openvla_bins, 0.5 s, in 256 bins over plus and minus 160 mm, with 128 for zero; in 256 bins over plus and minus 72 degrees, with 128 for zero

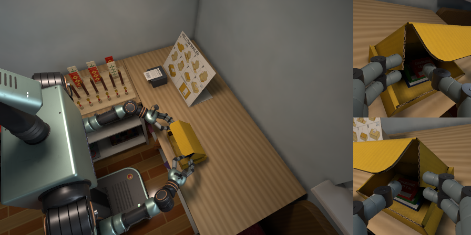R 49 215 967, 43 -56 71, 80 60 0, 27, tips 0 -22 146, 12 21 146, -12 22 147. L -35 43 1058, 88 43 23, -12 65 -75, 26, tips 0 22 145, 12 -21 147, -12 -21 146. Base. Camera 1082, 4 -50 -86

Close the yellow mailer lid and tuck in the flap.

143 165 105 128 128 128 54 128 128 128 128 128 128 128 128 128 106 92 145 128 128 128 53 128 128 128 128 128 128 128 128 128 128 128 128
